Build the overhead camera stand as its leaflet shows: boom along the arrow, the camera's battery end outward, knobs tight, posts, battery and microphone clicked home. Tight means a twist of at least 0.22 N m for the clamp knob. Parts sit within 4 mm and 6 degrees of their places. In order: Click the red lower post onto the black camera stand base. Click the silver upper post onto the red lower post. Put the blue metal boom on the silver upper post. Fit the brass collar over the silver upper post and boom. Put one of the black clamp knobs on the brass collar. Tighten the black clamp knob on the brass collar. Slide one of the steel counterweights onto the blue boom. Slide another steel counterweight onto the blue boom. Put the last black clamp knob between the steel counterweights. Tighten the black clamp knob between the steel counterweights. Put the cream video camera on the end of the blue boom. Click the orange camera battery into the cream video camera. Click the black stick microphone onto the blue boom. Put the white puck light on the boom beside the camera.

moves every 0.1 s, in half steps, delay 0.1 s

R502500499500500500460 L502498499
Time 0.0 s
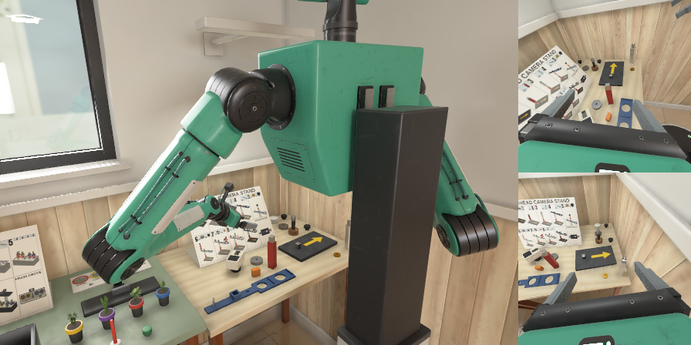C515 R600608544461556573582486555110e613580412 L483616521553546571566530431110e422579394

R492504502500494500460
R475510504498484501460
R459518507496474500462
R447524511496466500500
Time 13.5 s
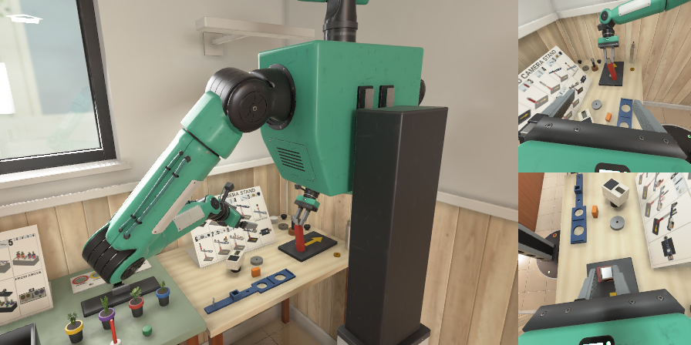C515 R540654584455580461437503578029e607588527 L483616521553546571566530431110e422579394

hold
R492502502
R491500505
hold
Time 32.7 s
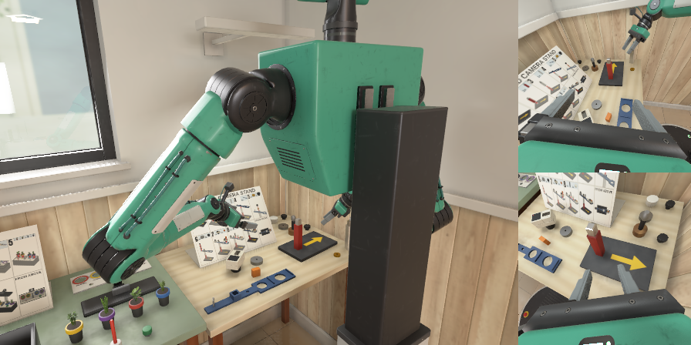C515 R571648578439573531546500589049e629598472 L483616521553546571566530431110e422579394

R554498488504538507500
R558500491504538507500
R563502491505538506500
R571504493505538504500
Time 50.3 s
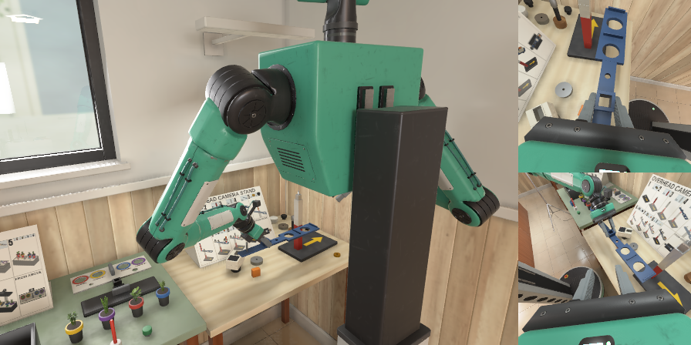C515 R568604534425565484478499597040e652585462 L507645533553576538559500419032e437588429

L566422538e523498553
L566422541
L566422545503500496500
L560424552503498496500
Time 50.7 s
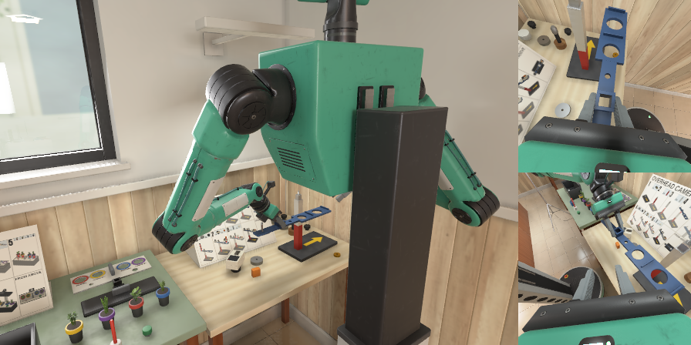C515 R568604534425565484478499597040e652585462 L521629543553575538559500419032e443588441

L559428558e540486574
L553430565502498499500e544482578
L547432570504498498500e565492570
L544436574504498498500e570490567
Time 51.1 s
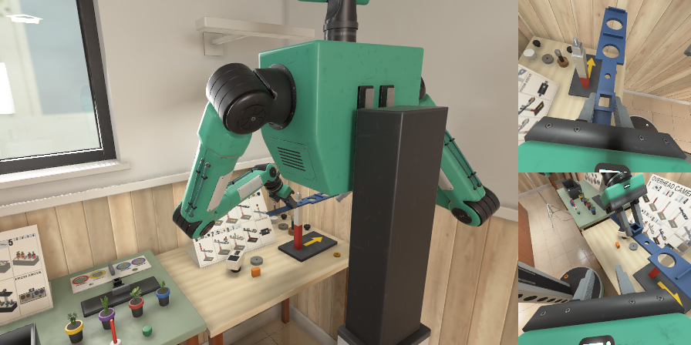C515 R568604534425565484478499597040e652585462 L532616555552576539560500420032e450585454

L543442570503498496500e559476571
L532458558
L520478539504498498500
L509490518
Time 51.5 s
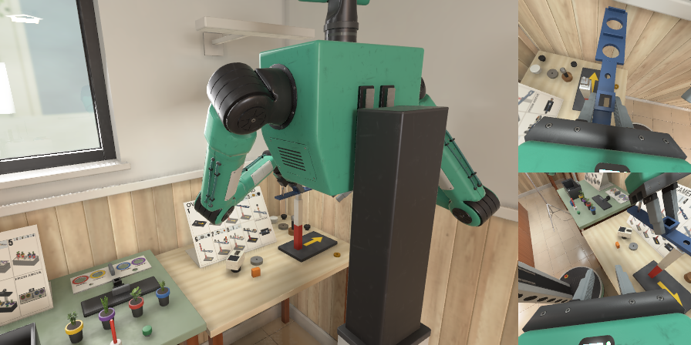C515 R568604535425565484478499597040e652585462 L540606570552575540561500421032e462581467

hold
hold
hold
L501500520500498500500
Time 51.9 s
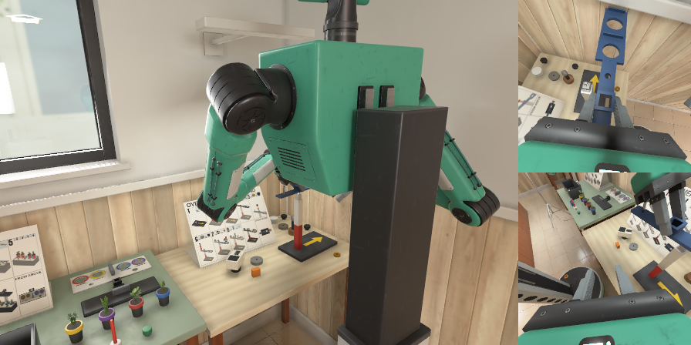C515 R568604534425565484478499597040e652585462 L541606571552575541561500421032e464580469

L503504546
L506508564499498498500
L503514568
L501522547
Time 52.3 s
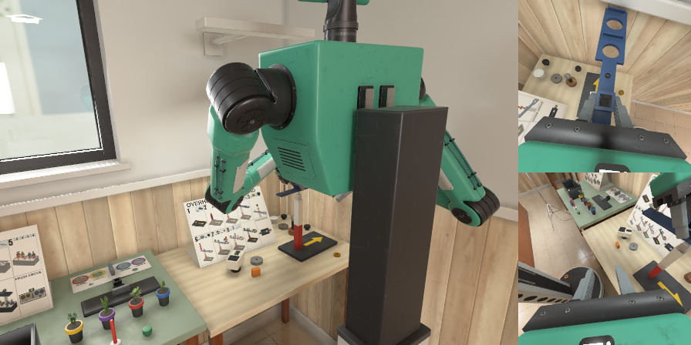C515 R568604535425565484478499597040e652585462 L542608582551576540562499422032e469577476

L499526516
L497516499503500501500
L499502494
L500496496
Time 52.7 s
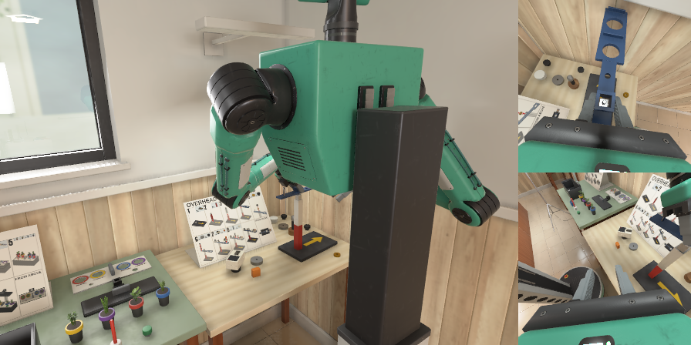C515 R568604534425565484478499597040e652585462 L542613587551576540562500422032e474574479

hold
hold
hold
hold
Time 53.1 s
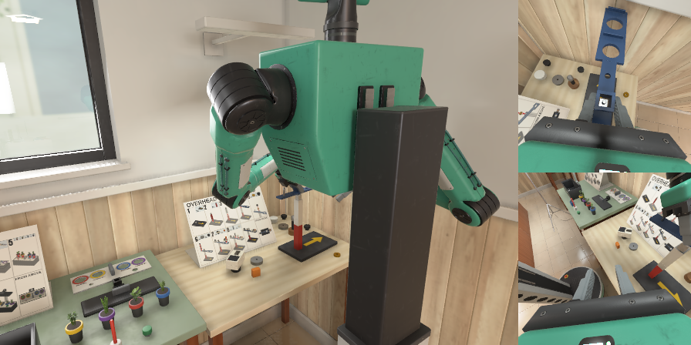C515 R568604535425565484478499597040e652585462 L542613587551576540562500422032e474574479

L500494496
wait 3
L499500498
L499504498501500497500
L498506496
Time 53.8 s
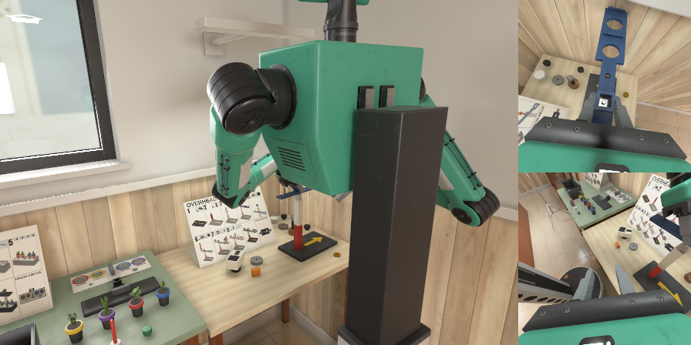C515 R568604534425565484478499597040e652585462 L542613587551576540562500422032e474574479

L498506496
L498506496e498496505
L500506496e498498505
L498506496
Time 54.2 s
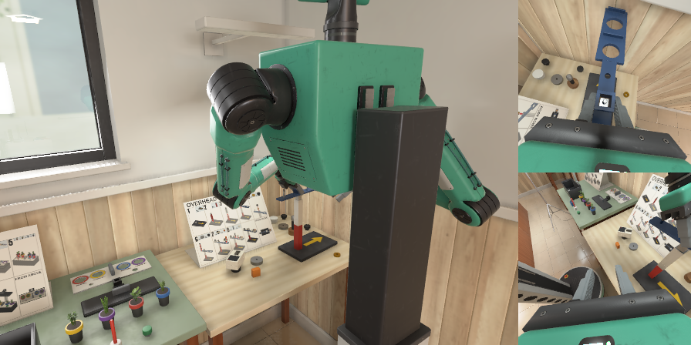C515 R568604534425565484478499597040e651585462 L542615587551576540562499422032e474574479

L498506496
L498506496
L498506496
L498506496
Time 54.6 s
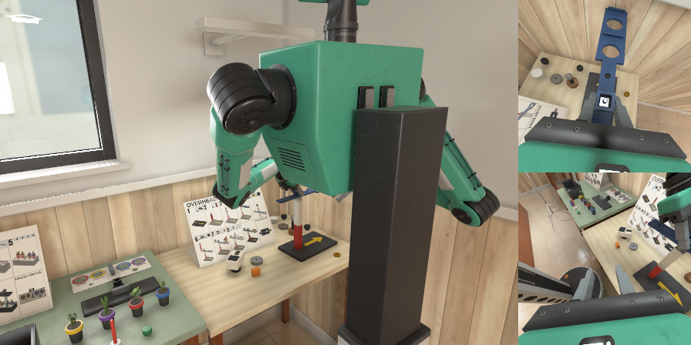C515 R568604534425565484478499597040e652585462 L542618587551576540562499422032e475574479

L498508496
L500508496
L500506496
L498506496
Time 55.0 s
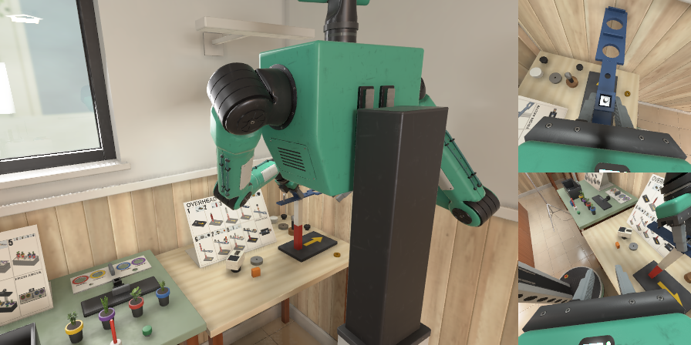C515 R568604534425565484478499597040e652585462 L542620587551576540562499422032e476575479

L498506496
L498508496
L498512496
L498496496
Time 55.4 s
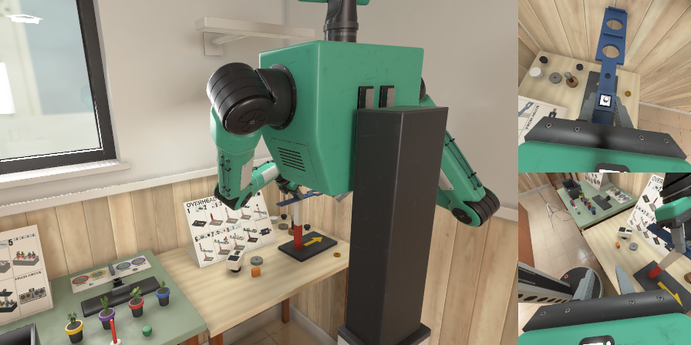C515 R568604534425565484478499597040e652585462 L542621587551576540562500422032e476575479

hold
hold
hold
hold
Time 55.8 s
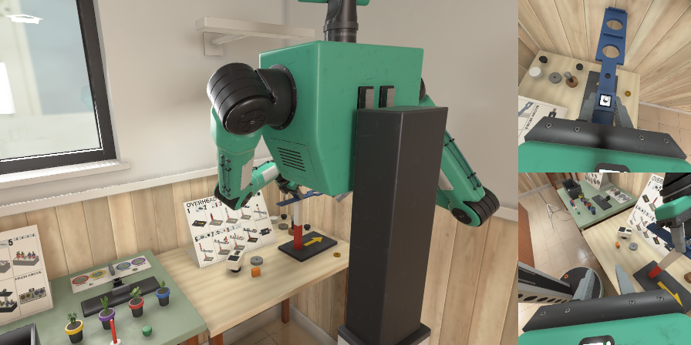C515 R568604535425565484478499597040e652585462 L542621587551576540562499422032e476575479

hold
L499498498500500500513
hold
L500498496
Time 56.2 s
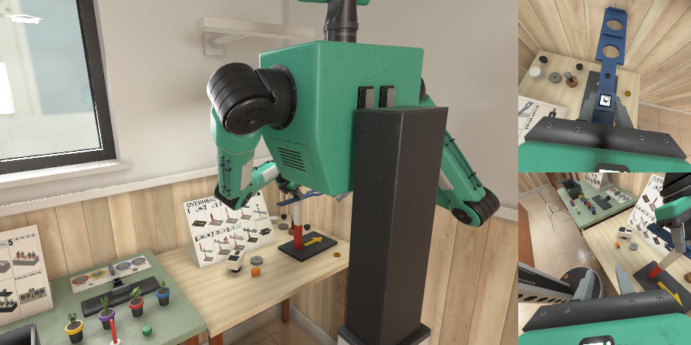C515 R568604534425565484478499597040e652585462 L542621587551576540562499422032e476575479

hold
R500504500500502500512 L497494495
R505524511500510500500 L490472489
R511548526500520500500 L482446482
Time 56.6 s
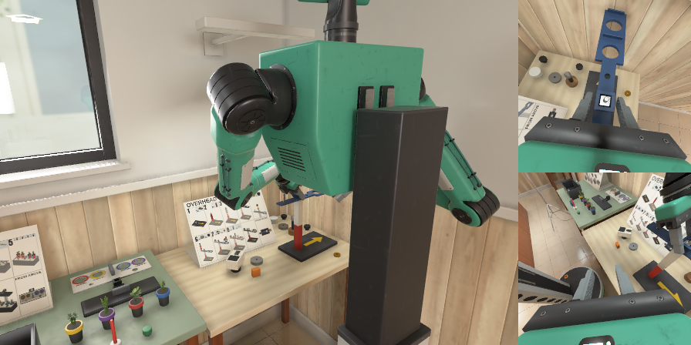C515 R568605535425565485479499598052e651586461 L542620587551576540562499422045e475575478

R516572539501530497500 L471424474502500499500
R519586546501538497500 L458424465504500495500e442506478
R523592549501540497500 L441450451507500492500e432520454
R525596548500540496500 L430482437510500488500e430534428
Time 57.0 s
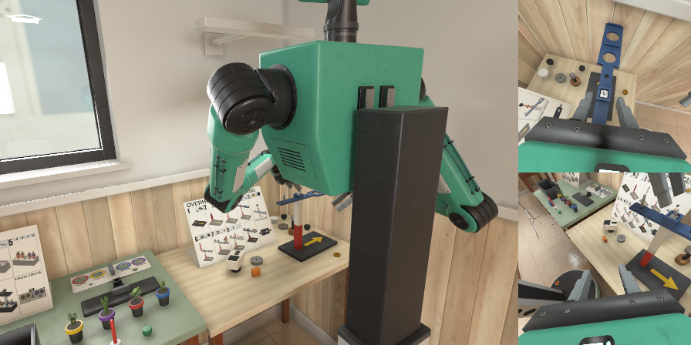C515 R572619543424565499499499600052e646588456 L536607582552575541562500422045e466576475

R526596547500540496500 L428502429512502487500
R528596546500540496500 L434508428510502488500
R530594545498540496500 L449510440506500490500
R530592545498540496500 L465510457505500493500
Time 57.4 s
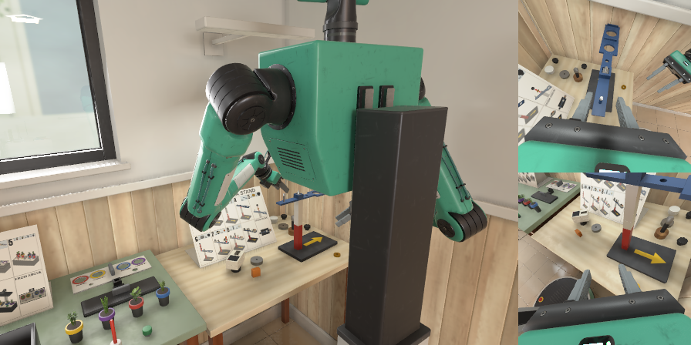C515 R578640554429567521527500596052e635593452 L521606568558567546562500422045e452584458

R530588545498540496500 L482508478
R527584545501540497500
R527582545502540499500
R524580542500536500500
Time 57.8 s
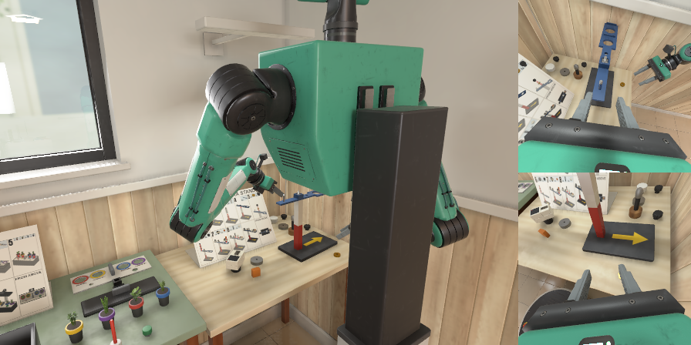C515 R585662565440568542557500582052e621598454 L516607563560564548562500422045e449587450

R515568533499526498500
R503550523501516497500
R499526512502508499500
R500506500500504500500
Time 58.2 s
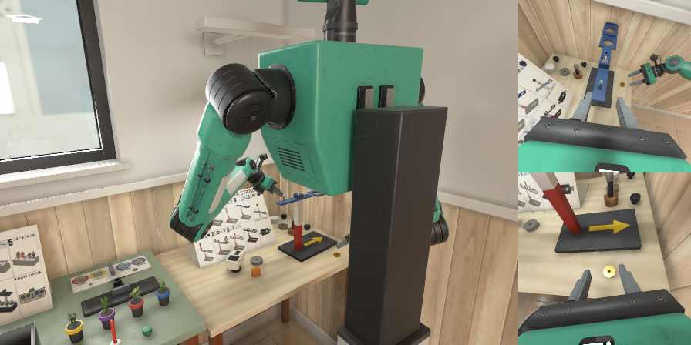C515 R587676572447568551570500572052e614601458 L516608563560564548562500422045e449587450

hold
hold
hold
hold
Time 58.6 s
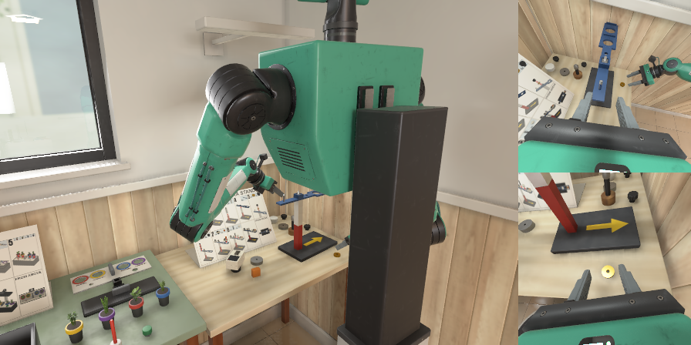C515 R587676571448568551570500571052e614601458 L516607563560564548562500422045e449587450

R499498503 L499500498
L497500499
hold
hold
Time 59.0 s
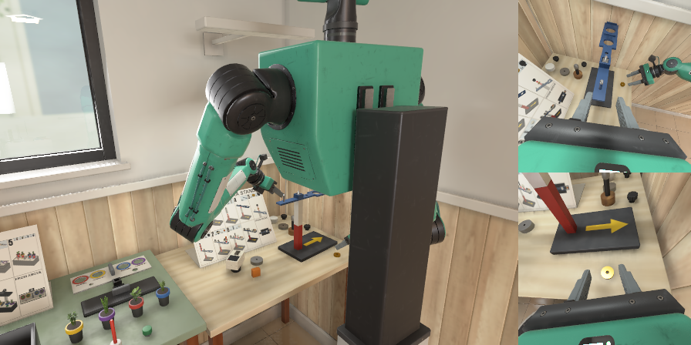C515 R587676572448568551570500571052e614601459 L516608563560564548562500422045e449587451

R497500499 L500498496
R494520505
R490540512
R487548514
R484544513
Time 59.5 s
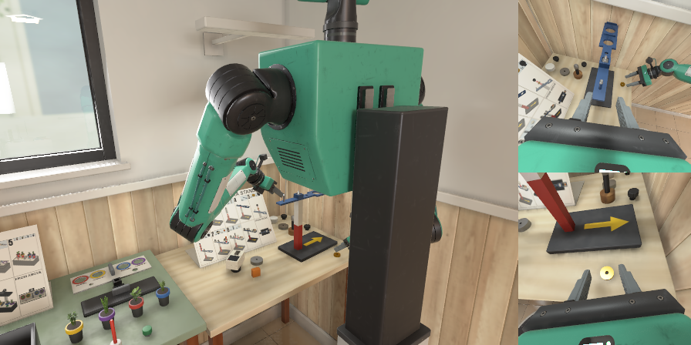C515 R586682574448568551570500571052e612602464 L516608563560564548562500422045e449587450

R488532508
R493518504
R498506501
hold
